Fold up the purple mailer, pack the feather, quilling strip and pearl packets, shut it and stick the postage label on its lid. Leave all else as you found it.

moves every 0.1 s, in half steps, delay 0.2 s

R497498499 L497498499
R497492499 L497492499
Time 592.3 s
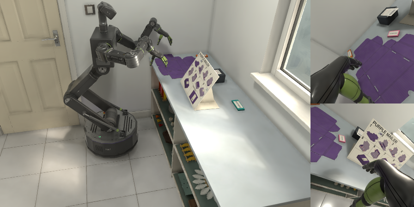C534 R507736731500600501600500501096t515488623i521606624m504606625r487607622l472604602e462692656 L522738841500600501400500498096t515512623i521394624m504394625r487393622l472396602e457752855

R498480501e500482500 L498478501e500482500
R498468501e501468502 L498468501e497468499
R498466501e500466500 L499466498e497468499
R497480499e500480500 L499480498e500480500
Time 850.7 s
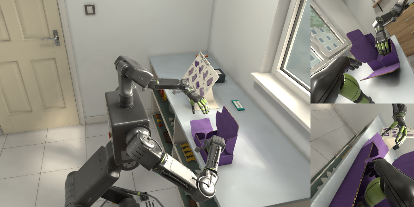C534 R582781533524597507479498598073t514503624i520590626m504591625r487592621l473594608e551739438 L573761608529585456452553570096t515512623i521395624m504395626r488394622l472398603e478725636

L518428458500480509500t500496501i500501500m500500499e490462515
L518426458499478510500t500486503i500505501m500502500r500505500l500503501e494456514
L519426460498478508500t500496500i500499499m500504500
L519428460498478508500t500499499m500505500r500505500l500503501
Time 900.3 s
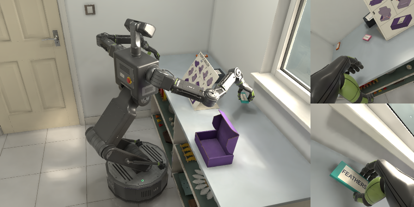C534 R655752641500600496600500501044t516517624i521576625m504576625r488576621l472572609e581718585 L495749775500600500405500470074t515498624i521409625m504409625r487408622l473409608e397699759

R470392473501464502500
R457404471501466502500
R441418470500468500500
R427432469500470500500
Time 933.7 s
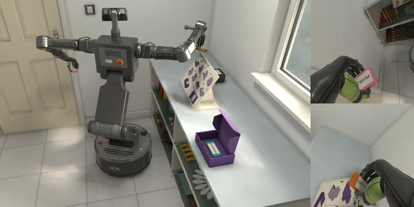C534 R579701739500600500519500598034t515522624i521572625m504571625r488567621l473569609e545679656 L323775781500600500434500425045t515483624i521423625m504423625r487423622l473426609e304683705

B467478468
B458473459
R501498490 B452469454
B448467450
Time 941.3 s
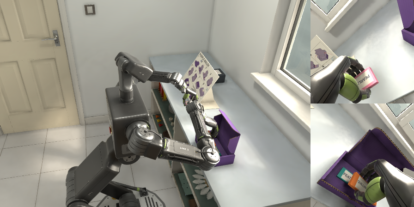C534 R577753547502600492597500523035t515522624i521572625m505571625r488567620l473568609e560725470 L558752620499600504403500477045t515483624i521423625m504423625r487423622l473426609e468716650

hold
hold
hold
hold
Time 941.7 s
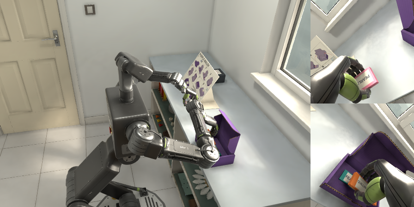C534 R577754548502600492597500523035t515522624i521572625m505571625r488567620l473568609e560725473 L558752619499600504403500477045t515483624i521423625m504423625r487423622l473426609e468716650

R498498496
Rt501520495
hold
hold
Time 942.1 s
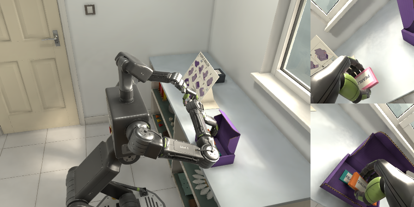C534 R577754548502600492597500523035t515522624i521572625m505571625r488567620l473568609e560725473 L558752620499600504403500477045t515483624i521423625m504423625r487423622l473426609e468716650

R515524503
R533548507500502500500
R538558507
R533560507
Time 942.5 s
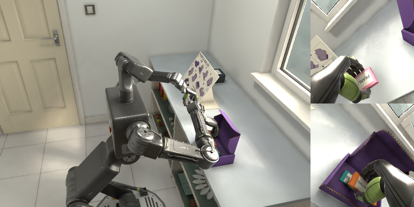C534 R579758549502600492597500523035t515522624i521572625m505571625r488567620l473568609e559726472 L558752620499600504403500477045t515483624i521423625m504423625r487423622l473426609e468716650

R525560505
R519556501
R512546501
R504534500e496508502
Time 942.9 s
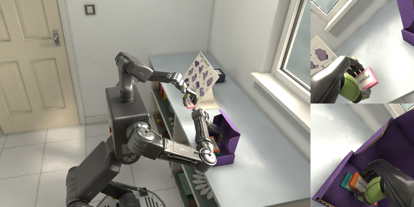C534 R587771550501600492597501522035t515522624i521572625m505571625r488567620l473568609e557731473 L558752620499600504403500477045t515483624i521423625m504423625r487423622l473426609e468716650

R502516499
Rt501520495r500500501 Lt500480496i499512498m501506498r501503500
R498500496
hold
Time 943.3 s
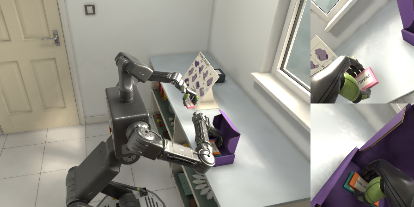C534 R588777551502600492597500522035t516522624i521572625m505571625r488567620l473568609e556733473 L558752620499600504403500477045t515483624i521423625m504423625r488423622l473426609e468716650

Rt501515497i499493499m500494498
Rt500505499i500498499m500498499r500499500
Rt500499500i500501500m500501500r500501500l500501500
Rt500497500i500503500m500503500r500503500l500504500
Rt500495500i500505500m500505500r500506500l500506500
Rt499491500i500508500m500509500r500514501l500514500
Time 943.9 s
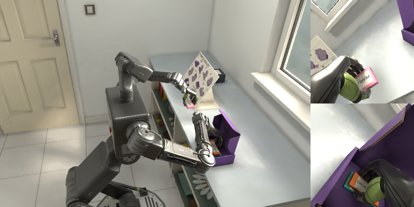C534 R588777551502600492597500522038t516520624i521573625m504572626r488567620l472568609e556733473 L558752620499600504403500477045t515483624i521423625m504423625r488423622l473426609e468716650

Rt499494500i500505500m500506500r500512502
hold
Rr500502501
hold
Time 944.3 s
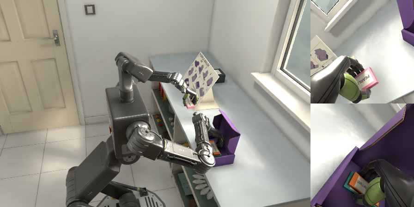C534 R588778551502600492597500522053t515513624i521580625m504581626r488580621l472582609e556734472 L558752620499600504403500477045t515483624i521423625m504423625r488423622l473426609e468716650

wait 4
Rt500501500
hold
hold
R493468495
R486436494
R476424493
R465424489
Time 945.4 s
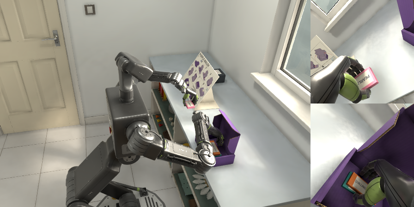C534 R587773550502600493597500522052t515513624i521580625m504581626r488581622l472583609e556733472 L558752620499600504403500477045t515483624i521423625m504423625r488423622l473426609e468716650

R452424487
R449430477e511474499
R468446436e513468452
R491464391e509464399 L499498489
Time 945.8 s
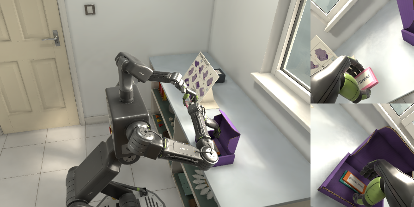C534 R578757548502600493597500522052t515513624i521580625m504581626r488581622l472583609e559728472 L558752620499600504403500477045t515483624i521423625m504423625r488423622l473426609e468716650

R507478369501500502500e496472370 L504498444
R517486366502500504500e478484366 L508498396t502480496m500505499r500503499
R524490367502500504500e462486362 L511496376
R526494368504500503500e445484364 L510496374500502500500
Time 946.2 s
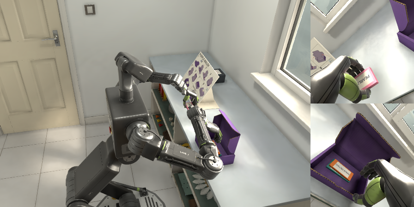C534 R577749526502600493597499522052t515513624i521580625m504581626r488581622l472583609e560721453 L558752612499600503403500477045t515483624i521423625m504423625r488423622l473426609e471717649

R527498369504500503500e431480367 L509496377
R528498371504500503500e418478378 L512496378
R531498372504502500500 L520498380
R533500371504502500500t500499500i500501500m500501500l500501500 L530500384
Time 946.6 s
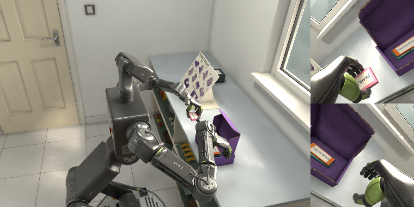C534 R583749497501600496597500523052t515513624i521580625m504581626r488581622l472583609e548718423 L561752584499600503403500478045t516483624i521423625m504423625r488424621l473426609e491725639

R532500369505500502500 L537502387
R529498380 L542500389e580500407
R516498428 L550502391e572492402
R504498478 L552502402t500480496r500502500e559484411
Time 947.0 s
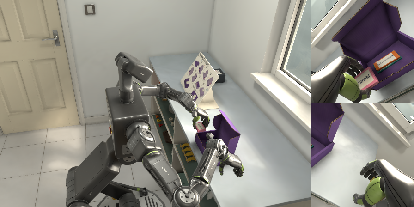C534 R590749468500600499597500522054t515513624i521581625m504581626r488581622l472584609e527709401 L568752559499600503403500478045t516483624i521423625m504423625r488424621l473426609e512729620

L532500442e533484448
Le510492485
L497498504
hold
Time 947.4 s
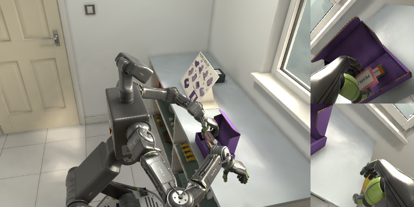C534 R592749462500600500597500523054t515513624i521581625m504581626r488581622l472584609e521705397 L577753541499600504403500478045t515483624i521423625m504423625r488424622l473426609e525726603

R498496501
hold
L509516504
L528548510
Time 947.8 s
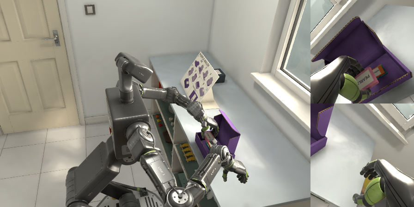C534 R591749462500600499597500522054t515513624i521581625m504581626r488581622l472584609e521705397 L577753542499600503403500478045t515483624i521423625m504423625r487423622l473426609e525726603

L539570513
L539576513
L533568510
L520558507e493516495
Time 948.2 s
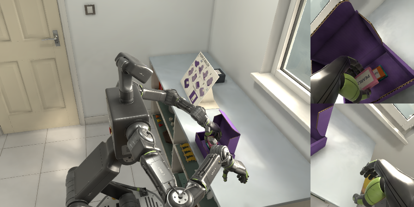C534 R591749462500600499597500522054t515513624i521581625m504581626r488581622l472584609e521706397 L584764543499600503403499478045t515483624i521423625m504423625r487423622l473426609e523729603

L509538504
hold
L498502501
hold
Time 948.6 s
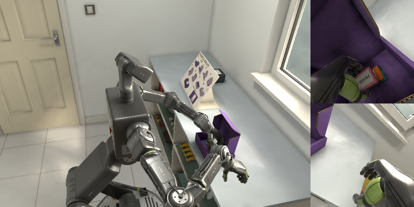C534 R591749462500600499597500522054t515513624i521581625m504581626r488581622l472584609e521705397 L588775544499600503402500478045t515483624i521423625m504423625r487424622l473426609e521733602

hold
Lt500490499i500506500m500502500r500501500
Lt501500500i500500501m500501500r500501500
Lt500502500i500498500m500498500r500498500l500498500
Lt500504500i500496500m500496500r500495500l500495500
Lt500508500i500491499m500491500r500490500l500487500
Li500493500m500493500
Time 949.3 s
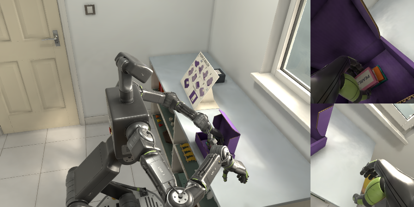C534 R591749462500600499597500522054t515513624i521581625m504581626r488581622l472584609e521705397 L588775544499600503403500478048t515485624i521422626m504422625r487423622l473426609e521733602

L498496501t500504500i500496500
Lr500499500l500498500
hold
hold
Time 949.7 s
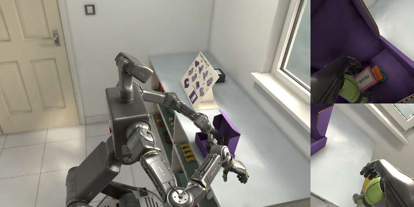C534 R591749462500600499597500522054t515513624i521581625m504581626r488581622l472584609e521705397 L588775544499600503403500478064t515492624i521414625m504414625r487414622l473413609e521734602

hold
hold
L496496500
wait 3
L491472500
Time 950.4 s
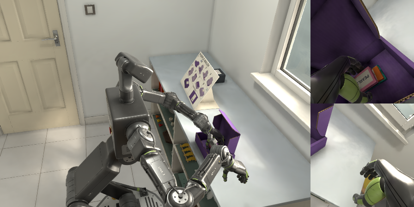C534 R591749462500600499597500522054t515513624i521581625m504581626r488581622l472584609e521705397 L588775544499600503402500478064t515492624i521414625m504414625r487414622l473412609e521733602

L483444498
L473432496
L462434493
L454434491e511476503
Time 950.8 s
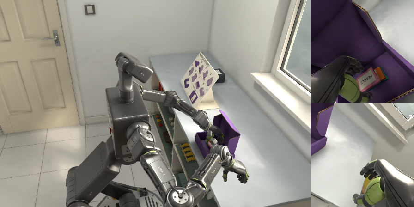C534 R591749462500600499597500522054t515513624i521581625m504581626r488581622l472584609e521705397 L586767544499600503403500478064t515492624i521414625m504414625r487414622l473412609e522732602

R502492508 L445438491e511466512
R519466544503500501500 L431462503493504499500e494472535
R538436584506500503500 L424488516485508501500t500504500i500497500m500496500r500496500l500497499e471498556
R548422606505500504500 L440502532480512501500
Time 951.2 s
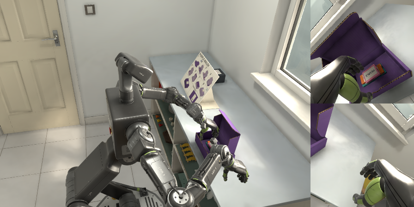C534 R592748464500600500597500522054t515512624i521581625m504581626r488581622l472584609e522706397 L575754542500600502402501478064t515492624i521414625m504414625r487414622l473412609e524726604

R550422605505500504500e603504594 L459502542476514502500t500505500i500495500m500495500r500495500l500495498
R548422601505500502500 L473500546474514503500
R545422601505500502500 L483500548476516502500t500505500i500495500m500495500r500495500l500496499
R543424602505502502500 L489500551475516500500l500499500
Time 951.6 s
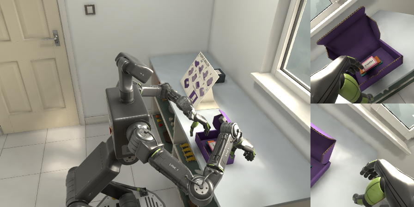C534 R603732486496600505597503522054t515512624i521581625m504581626r488581622l472584609e543710414 L564754548499599487401497487073t515497624i521409626m504409625r487409622l473408608e514728619

R542430603505502502500 L490498553473516501500t500505500i500495500m500495500r500495500l500497499
R533444607506500503500 L491500555473516501500l500497499
R521460611506500503500 L493500554473514501500t500504500i500496500m500496500r500496500l499495498
R508478616508500502500 L492500552473514501500m500497500
